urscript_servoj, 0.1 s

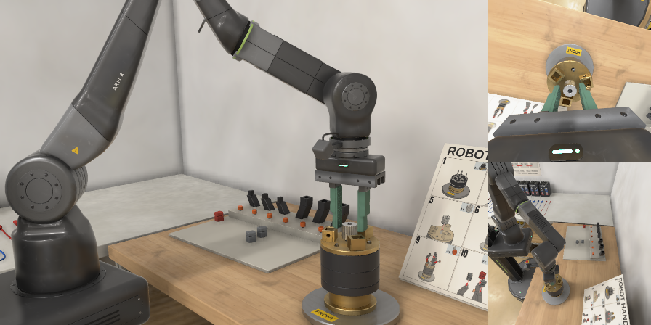R joints 42 40 80 0 60 -50, 405 -403 169, 0 0 -100, -13 99 0, 36. Torso joints 529. Base. Camera -393 -896 466, 72 67 -19, 67 -74 -4
servoj([0.7397, 0.7045, 1.3976, 0.0009, 1.0428, -0.8681])
rq_move(170)
set_torso([0.529])
set_base([0.000, 0.000, 0.0000])

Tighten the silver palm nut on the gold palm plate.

servoj([0.7375, 0.7046, 1.3971, -0.0016, 1.0444, -1.3443])
set_base([0.000, 0.000, -0.0001])
